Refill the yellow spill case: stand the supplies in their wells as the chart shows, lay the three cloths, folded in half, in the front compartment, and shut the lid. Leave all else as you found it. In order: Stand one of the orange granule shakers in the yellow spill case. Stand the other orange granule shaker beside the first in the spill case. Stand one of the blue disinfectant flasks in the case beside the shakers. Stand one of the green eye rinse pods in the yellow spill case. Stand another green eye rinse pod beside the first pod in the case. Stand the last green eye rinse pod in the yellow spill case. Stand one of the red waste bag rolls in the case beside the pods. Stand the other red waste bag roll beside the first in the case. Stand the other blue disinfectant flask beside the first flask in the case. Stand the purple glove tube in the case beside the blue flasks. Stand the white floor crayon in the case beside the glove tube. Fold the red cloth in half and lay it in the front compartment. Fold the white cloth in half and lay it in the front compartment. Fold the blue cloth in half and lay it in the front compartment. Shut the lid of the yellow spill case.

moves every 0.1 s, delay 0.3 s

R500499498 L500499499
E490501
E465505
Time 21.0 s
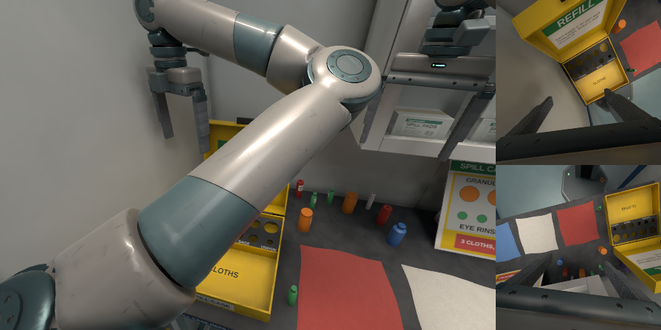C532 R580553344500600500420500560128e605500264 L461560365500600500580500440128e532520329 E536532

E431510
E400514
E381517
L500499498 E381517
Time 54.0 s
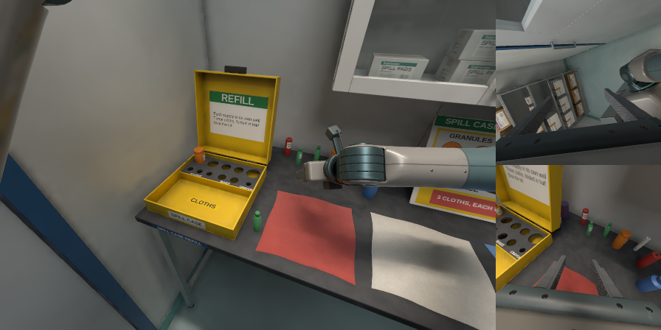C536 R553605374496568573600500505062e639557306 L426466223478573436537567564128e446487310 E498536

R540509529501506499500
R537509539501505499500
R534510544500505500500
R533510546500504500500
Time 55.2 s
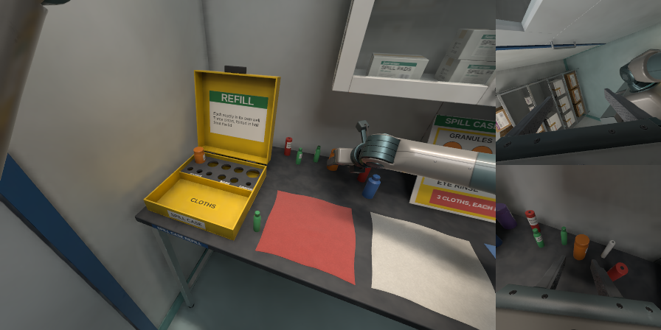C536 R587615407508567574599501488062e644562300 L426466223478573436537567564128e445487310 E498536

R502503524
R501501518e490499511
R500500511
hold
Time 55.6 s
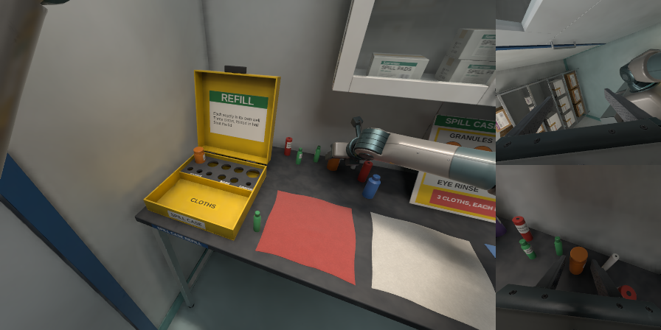C536 R589617417508567574599501488062e641563304 L426466223478573436537567564128e445487310 E498536

hold
hold
hold
hold
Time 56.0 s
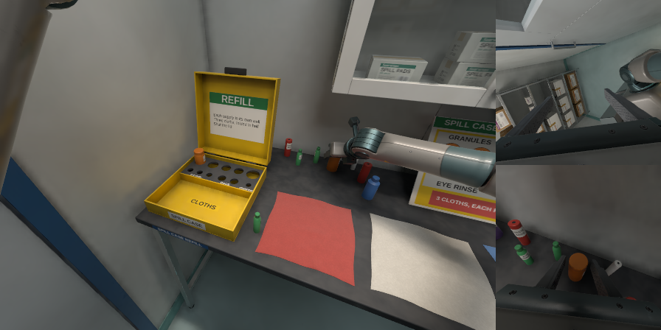C536 R589618421508567574599501488062e638564306 L426467223478573436537567564128e446488310 E498536

hold
R498498499
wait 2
R498498499500500500496
hold
R499499499500500500496
hold
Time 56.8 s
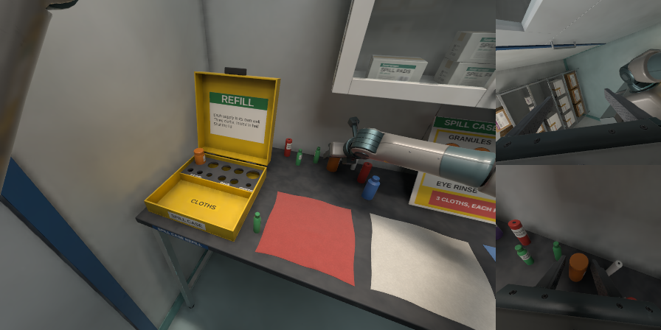C536 R589618421508567574599501488058e638564307 L426467223478573436537567564128e446488310 E498536

R499499499500500499496
hold
R499498499500500500496
hold
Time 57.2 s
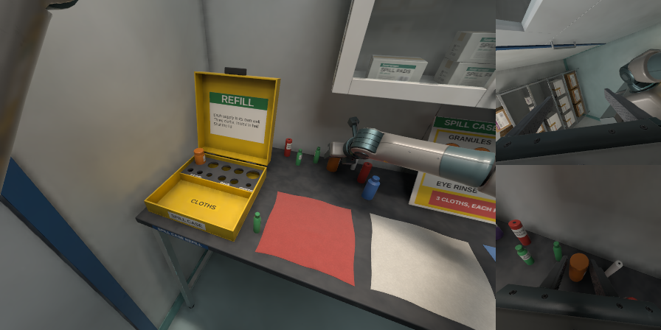C536 R589619421508567574599501488050e638564307 L426467223478573436537567564128e446488310 E498536

R499498499500501500496
hold
R499499500500500500496
hold
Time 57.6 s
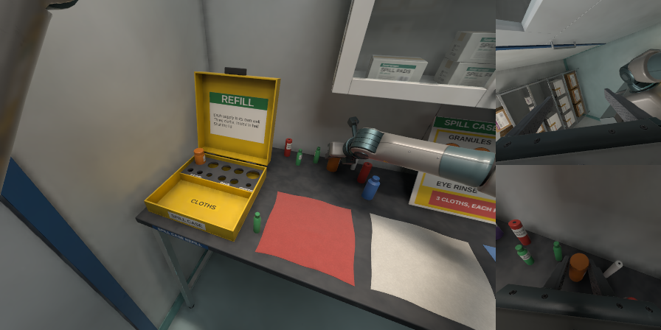C536 R589618421508567574599500488042e638564307 L426467223478573436537567564128e446488310 E498536

R499499499500500500496
hold
hold
hold
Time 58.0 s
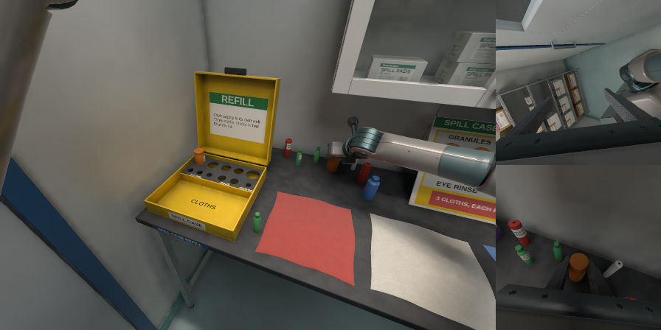C536 R589618421508567574599501488041e638564307 L426467223478573436537567564128e446488311 E498536

R499495497
R498491495
R495486492500499500500
R492482488500498500500
R487482482501496499500
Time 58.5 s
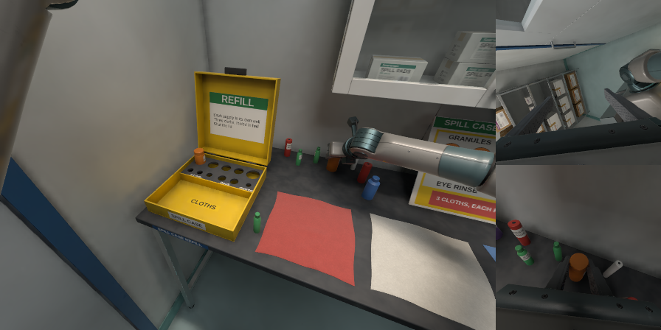C536 R589618421509567574599500488041e638564307 L426467223478573436537567564128e446488310 E498536

R483484476500494499500
R476488469500492500500
R470491462500490500500e511494488
R465493458500488500500
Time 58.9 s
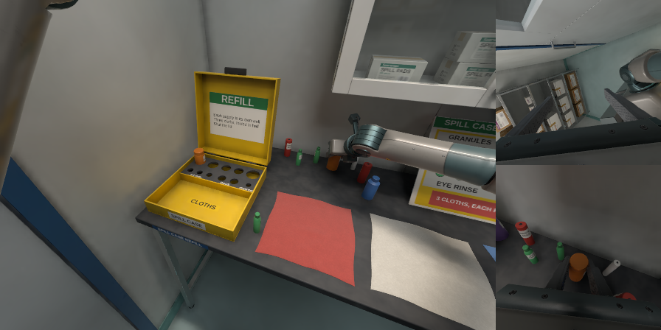C536 R586614417507567574600500490041e640562305 L426467223478573436537567564128e446488310 E498536

R463494456500487500500
R461493457500487500500
R459493460500487500500
R456490467500486500500
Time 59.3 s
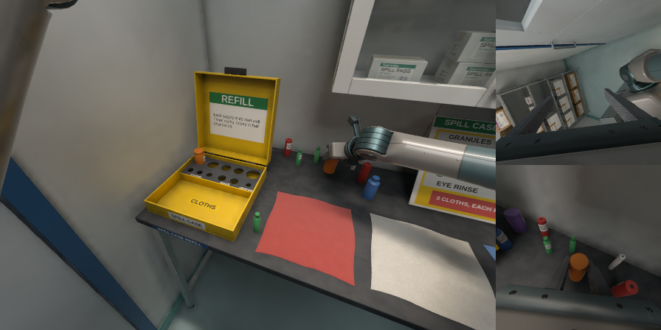C536 R579611408501567575600500499041e642561302 L426467223478573436537567564128e446488310 E498536

R452488475499486500500e492494509
R448485482499485500500e489491514
R445484486500485500500e484490519
R443483488500485500500e482490521
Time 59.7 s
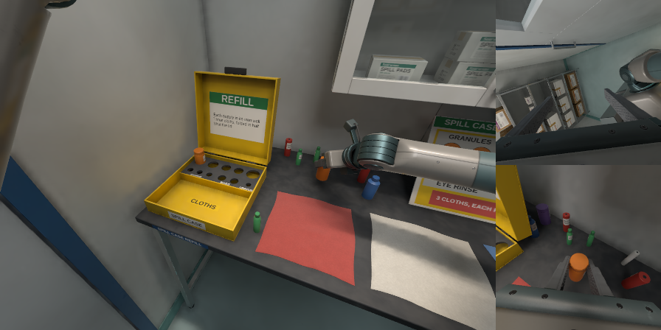C536 R566609395490566574599500513041e644560300 L426467223478573436537567564128e446488310 E498536

R443483488500485500500e480490522
R444483488500486500500
R444483490500486500500
R444485494500487500500
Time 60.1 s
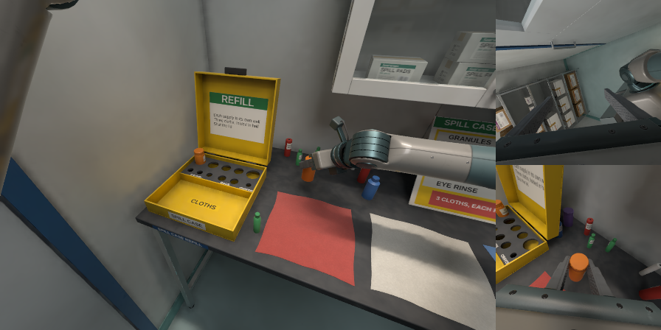C536 R548604390477567571595500531041e639557306 L426467223478573436537567564128e446488311 E498536

R444489500500488500500e471494527
R445492507500490501500e465493529
R446495513500491501500
R446497516500492500500
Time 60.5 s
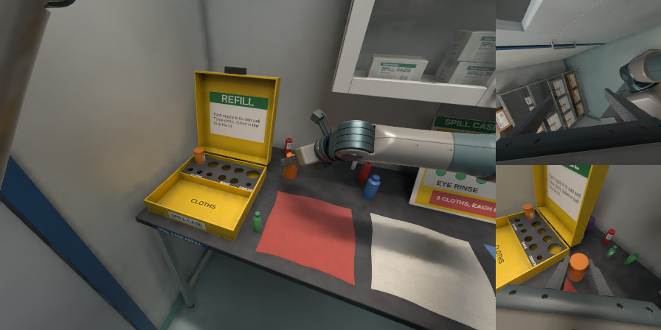C536 R531599388467567566590500544041e631554314 L426467223478573436537567564128e446488310 E498536

R446498518501493500500
R446498519501493500500
R447498519501493500500e458501525
R447498519501493500500e455499524
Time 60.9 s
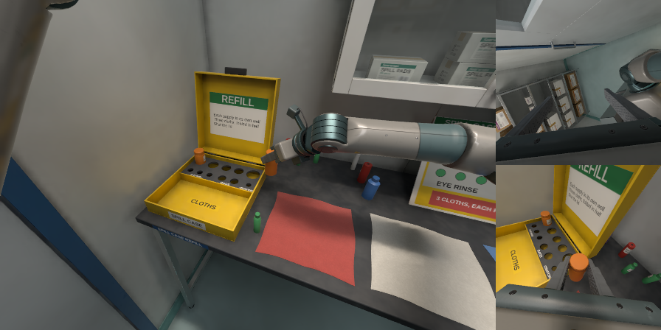C536 R516599391461567563585500552041e622553321 L426467223478573436537567564128e446488310 E498536

R447499518501493500500e455498522
R447499518500493501500e455498520
R448499519500494501500
R449499521500495500500
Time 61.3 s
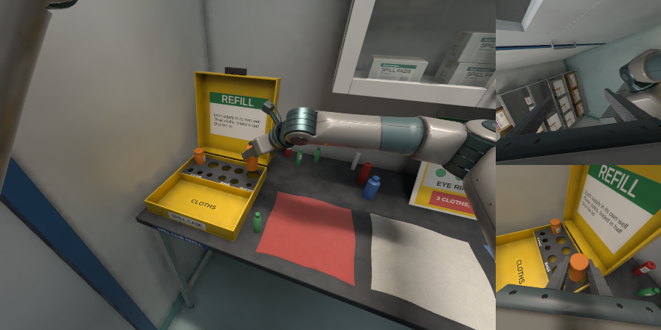C536 R498599398456567560581500559041e605553331 L426467223478573436537567564128e446488310 E498536

R450501523501496500500
R451502525
R454505526
R460507524
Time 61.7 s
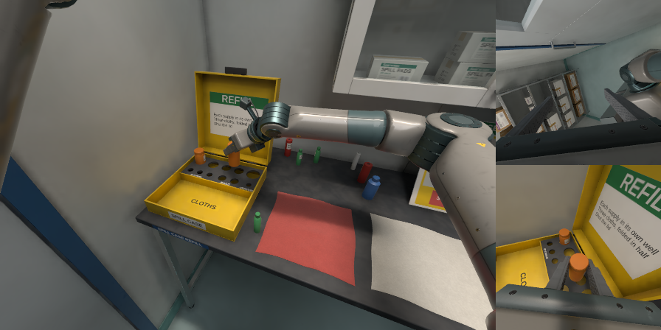C536 R483599404453567557577500564041e595552335 L426467223478573436537567564128e446488310 E498536

R468511519
R479515513
R488517508
R494517504e492511501
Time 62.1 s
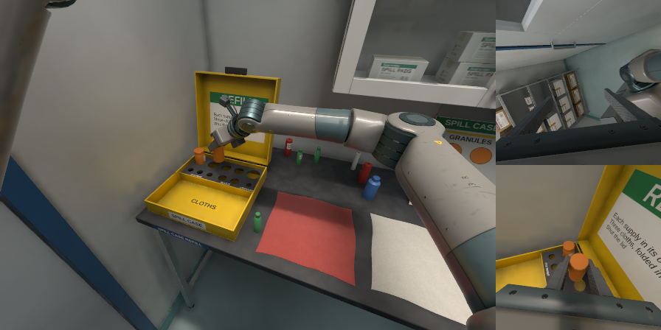C536 R467601413451567556575500566041e576555340 L426467223478573436537567564128e446488310 E498536

R497514502e496508500
R499509500
hold
hold
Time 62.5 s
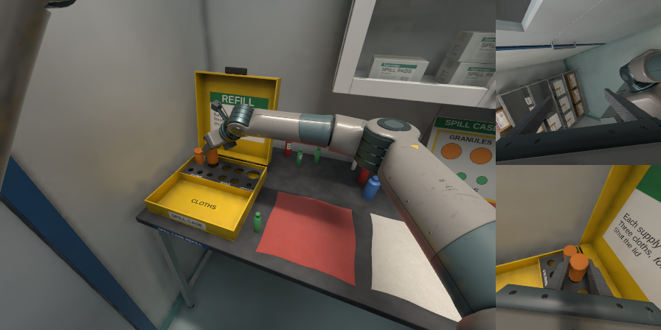C536 R463606416451567556575500566041e572558341 L426467223478573436537567564128e446488310 E498536

hold
hold
hold
hold
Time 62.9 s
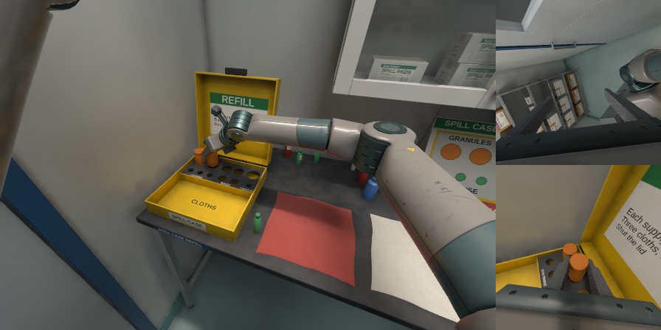C536 R463609416451567556576500566041e572559341 L426468223478573436537567564128e446488310 E498536

R502499499
hold
hold
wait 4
R500500499
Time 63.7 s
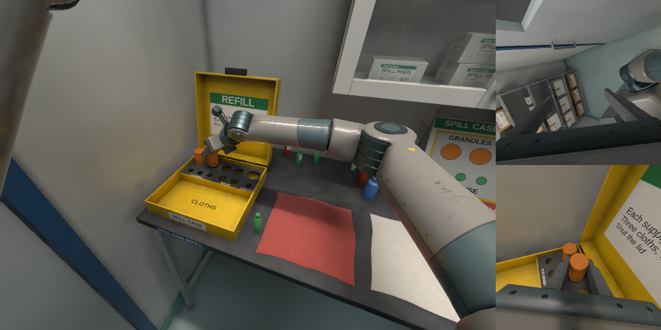C536 R463609416451567556576500566041e572559341 L426468223478573436537567564128e446488310 E498536

R500501499
R500503498
R500503498
R501504498
R501504499
R501505499
R500505499
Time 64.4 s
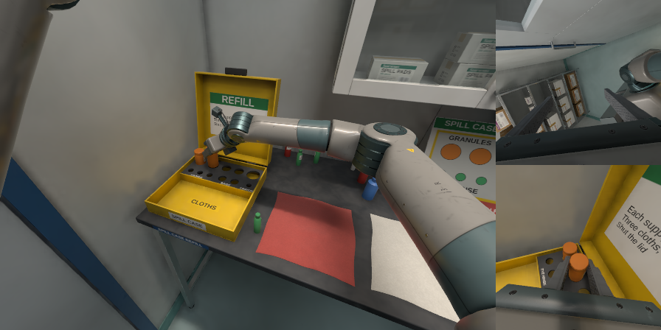C536 R463610416451567556576500566041e572560341 L426468223478573436537567564128e446488310 E498536

R500506499
R500506499
R500506499
R500506499
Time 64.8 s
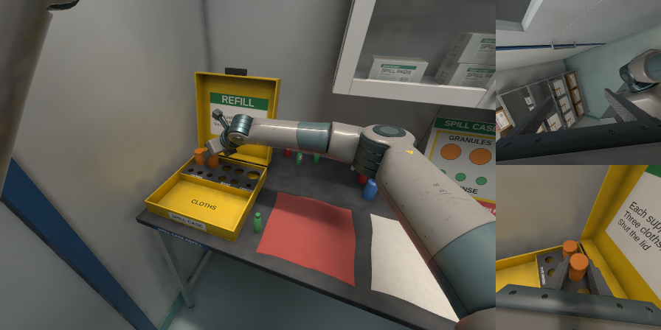C536 R463612416451567556575500566041e572562341 L426468223478573436537567564128e446488310 E498536

R500507499
R500507499
R501507499
R501505499
